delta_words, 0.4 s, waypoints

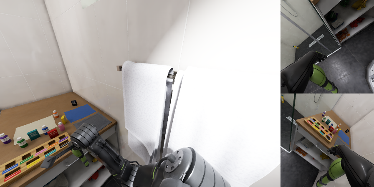R -285 465 286, 1 100 1, -82 0 57, 96, tips 15 -12 123, 21 106 124, 4 106 125, -13 107 122, -28 104 102. L -391 729 -199, 14 98 -10, 81 -17 -57, 96, tips 15 12 123, 21 -106 124, 4 -106 125, -13 -107 122, -28 -104 102. Base. Head -55 25. Camera 1450, 0 41 91, 100 -1 0

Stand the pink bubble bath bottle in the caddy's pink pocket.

R right 8 away 6 tipaway 0 L right 6 up 4 away 5 tipaway 0 B530494521 E501500
